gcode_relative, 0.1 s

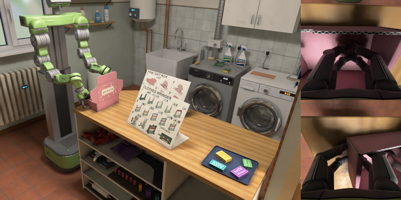R 519 -115 873, 7 31 -95, -2 95 31, 11, tips 18 -14 143, 18 14 143, -18 14 144, -18 -12 143. L 542 49 874, 0 0 -100, 0 100 0, 0, tips 18 5 145, 18 -4 146, -18 -4 146, -18 5 146. Base. Camera 1944 -1140 1739, -56 71 -43, 78 63 4

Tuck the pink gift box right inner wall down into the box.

T1 G91 G1 X-1.1 Y0.2 Z-0.9 A-1.8 B0.2 C0.0 S0.0
T1 M100 (thumb) 0.0 1.6 -1.3
T1 M100 (middle) 0.0 -1.5 -0.1
T1 M100 (ring) 0.0 0.7 -1.1
T2 G91 G1 X0.7 Y-1.5 Z20.2 A-0.7 B0.1 C0.0 S0.0
